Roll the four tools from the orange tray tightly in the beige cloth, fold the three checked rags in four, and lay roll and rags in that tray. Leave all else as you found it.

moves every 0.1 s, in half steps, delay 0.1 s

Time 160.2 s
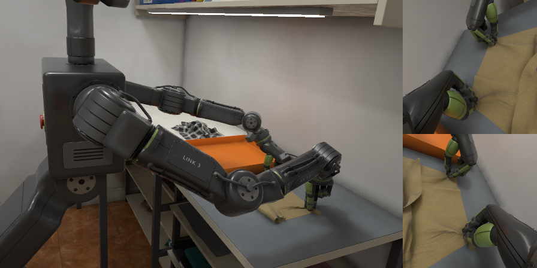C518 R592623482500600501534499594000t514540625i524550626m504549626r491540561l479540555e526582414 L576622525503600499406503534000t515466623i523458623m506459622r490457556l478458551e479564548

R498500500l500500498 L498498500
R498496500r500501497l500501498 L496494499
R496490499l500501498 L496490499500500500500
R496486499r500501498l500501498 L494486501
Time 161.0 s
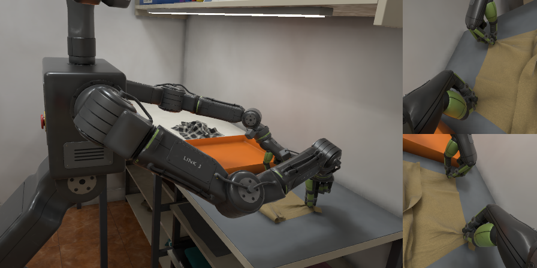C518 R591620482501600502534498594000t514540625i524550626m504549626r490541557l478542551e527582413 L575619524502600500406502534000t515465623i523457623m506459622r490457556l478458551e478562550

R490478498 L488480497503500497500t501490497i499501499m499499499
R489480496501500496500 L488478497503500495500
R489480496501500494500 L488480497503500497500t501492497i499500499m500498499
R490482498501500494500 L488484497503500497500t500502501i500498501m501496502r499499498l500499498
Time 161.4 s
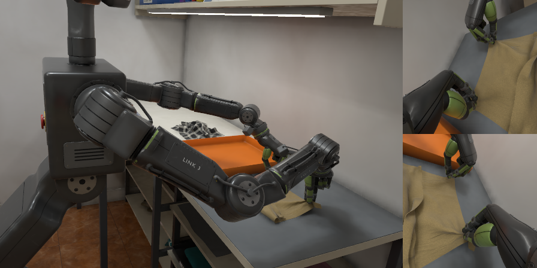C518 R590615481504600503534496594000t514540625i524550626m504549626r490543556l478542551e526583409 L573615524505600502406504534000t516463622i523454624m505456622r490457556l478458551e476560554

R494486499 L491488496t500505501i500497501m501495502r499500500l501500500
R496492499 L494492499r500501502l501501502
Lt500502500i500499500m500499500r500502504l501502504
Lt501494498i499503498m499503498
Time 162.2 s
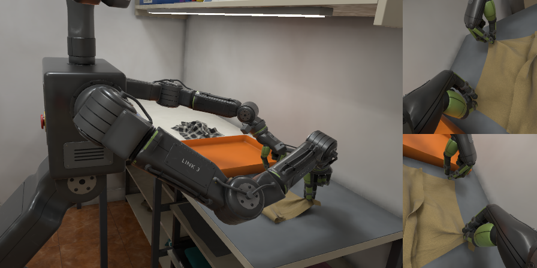C518 R589614481506600503534495594000t514540625i524550626m504549626r490543556l478542551e526583408 L572613523506600503406504534000t515465625i524450625m506450625r490460565l478461558e475559555

R496498499500500498500 Lt499512501m499496500l501500501
Lt499513501i500496501m499496500
Lt498514501i499496501m499495501
Lt498514500
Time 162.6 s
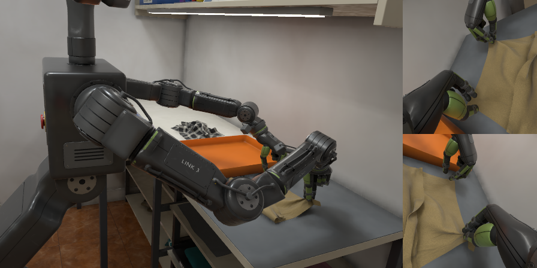C518 R589614480506600503533495594000t514540625i524550626m504549626r490543556l478542551e526584408 L572613523506600503406504534015t514476626i524446626m505446625r490460566l479461559e475559555

Lt498513500i499496501
Lt498512499i499496500
Lt498509499
Lt499505499i499496500
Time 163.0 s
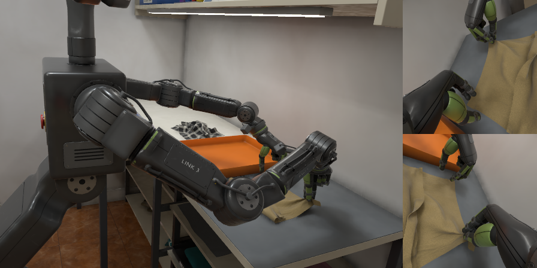C518 R589614480506600503534495594000t514540625i524550626m504549626r490543556l478542551e526584408 L572613523506600503406504534035t511492625i522441627m504443625r490460566l479461559e475559555

Li499500500
Li499502499
Lt500499500
hold
Li500501500
L500498500i500501500
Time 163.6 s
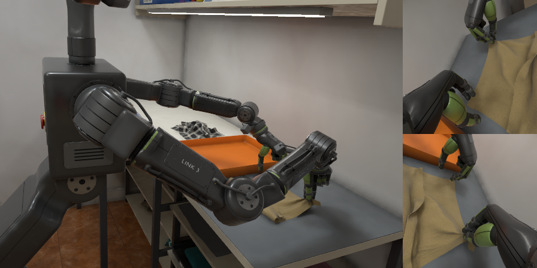C518 R589614480506600503533495594000t514540625i524550626m504549626r490543556l478542551e526584408 L572613523506600503406504534036t511494625i521442626m504443625r490460566l479461559e475559555

L502502498
L507508497500500502500
L511514498497500503500
L513516495
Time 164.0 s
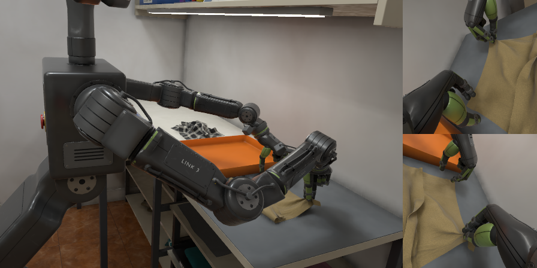C518 R589614480506600503533495594000t514540625i524550626m504549626r490543556l478542551e526584408 L574615523504600502406503534036t511493625i521443626m504443625r490460566l479461559e477560552

L515518495497500503500
L513516495
L511514498498500502500
L504512499
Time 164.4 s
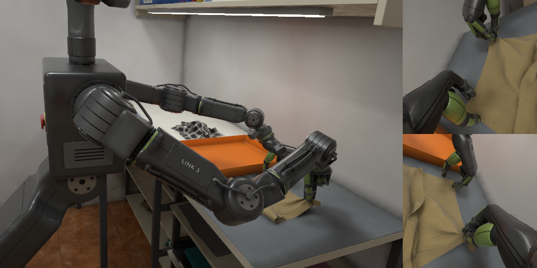C518 R589614480506600503533495594000t514540625i524550626m504549626r490543556l478542551e526584408 L578619522502600500406502534036t511493625i521443626m504443625r490460566l479461559e481562546

L500510500
R498496502 L498508500
L498506500
L496504499
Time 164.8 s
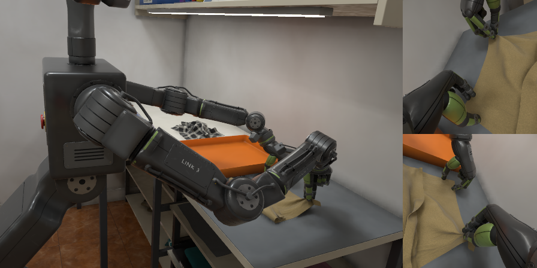C518 R589614480506600503534495594000t514540625i524550626m504549626r490543556l478542551e526584408 L578622522502600500406502534036t511493625i521443626m504443625r490460566l479461559e481563544

L496502501
hold
hold
Lt502486500
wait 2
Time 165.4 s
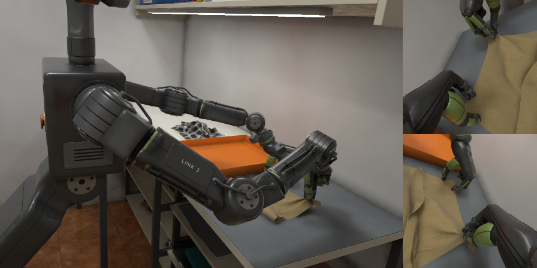C518 R589614480506600503533495594000t514540625i524550626m504549626r490543556l478542551e526583408 L578622522502600500406502534033t511491625i521443626m504443625r490460566l479461559e481564544

Lt502488500
L498504500t502489500
Lt502489500
Lt502487500
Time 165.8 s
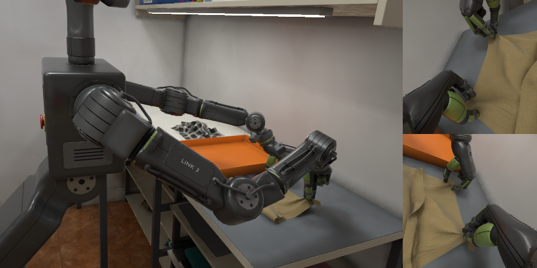C518 R589613481506600503533495594000t514540625i524550626m504549626r490543556l478542551e526583408 L578622522502600500406502534025t512483626i521443626m504443625r490460566l479461559e481564544

Lt502486499
L498504500498500500500t502486499
Lt502485499
Lt502486498
R498498500 Lt502485498
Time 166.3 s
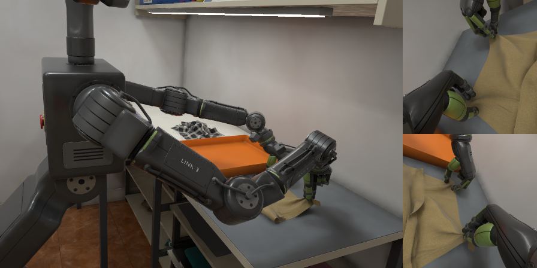C518 R589613481506600503533495594000t514540625i524550626m504549626r490543556l478542551e526583408 L578622522501600500406501534020t512478626i521443626m504443625r490460566l479461559e481564543

Lt502485498
Lt503485497
Lt503485497
Lt503487497
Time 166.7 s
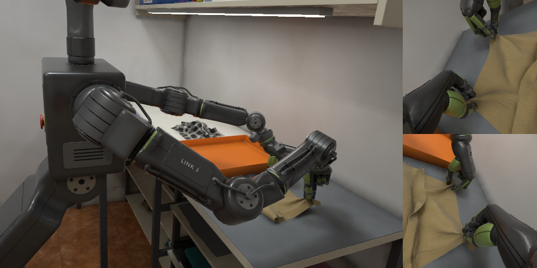C518 R589613481506600503533495594000t514540625i524550626m504549626r490543556l478542551e526583408 L578622522501600500406501534009t514467625i521443626m504443625r490460566l479461559e481564543

Lt501497499i500499500
Lt500505501
Lt499507501
hold
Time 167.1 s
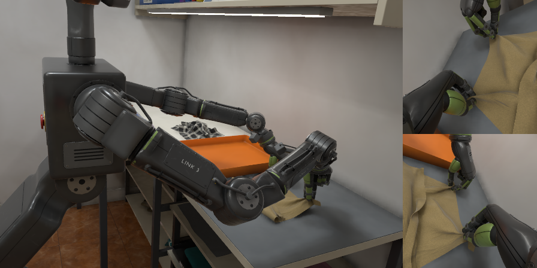C518 R589614480506600503533495594000t514540625i524550626m504549626r490543556l478542551e526583408 L578622522502600499406502534000t516459623i521445625m504443625r490460566l479461559e481564544

hold
Lt499506501
Lt499508501
Lt499510502
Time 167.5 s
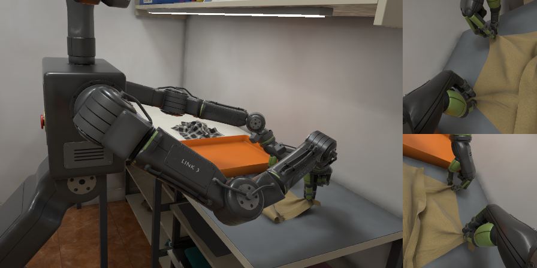C518 R589614480506600503533495594000t514540625i524550626m504549626r490543556l478542551e526584408 L578622522502600499406502534004t515463624i521445625m504444625r490460566l479461559e481564544

hold
Lt500505501
Lt501503501
Lt501500501i501500500
Lt500495500i503504500m502504500
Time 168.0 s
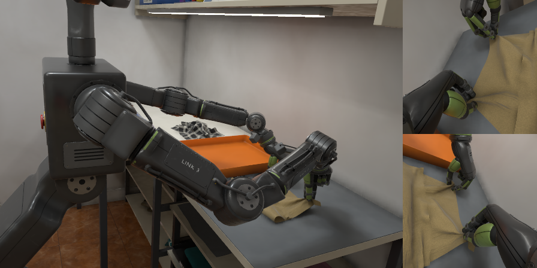C518 R589614480506600503534495594000t514540625i524550626m504549626r490543556l478542551e526584408 L579622521502600499406502534009t515467624i521444625m504443625r490460566l479461559e481564543

Lt500495500
Lt500494500i502505500m501505500
Lt500494500i500506500m500505500
Lt500493499i500505499m500505500
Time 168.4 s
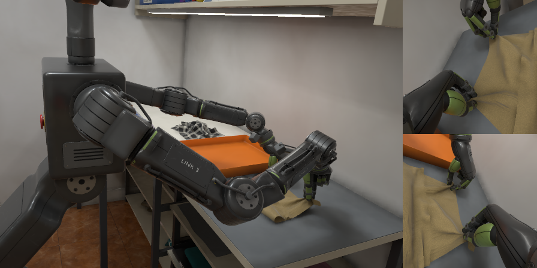C518 R589613480506600503533495594000t514540625i524550626m504549626r490543556l478542551e526583408 L578622522502600499406502534002t515464625i524448626m506447626r490460566l479461559e481564544

Lt500491499i500505499m500506500
Lt500490499
Lt501490497i499503499m500503498
Lt501482494i497506498m499507496r500500498l500500498
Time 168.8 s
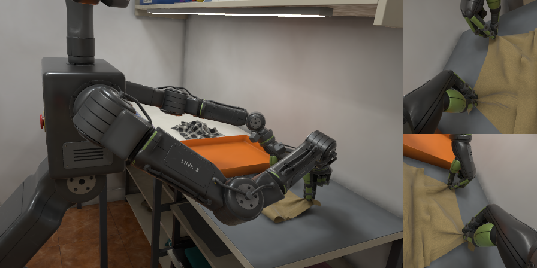C518 R589614480506600503533495594000t514540625i524550626m504549626r490543556l478542551e526583408 L578621521502600499406502534000t515463627i525452625m506451627r490460566l479461559e481564543

L496504501t502476491i496509496m499510494r500500497
L496502501t502475491i496509496l501500497
L495496503r500500497
L491490502i497510496r500500497l501499498
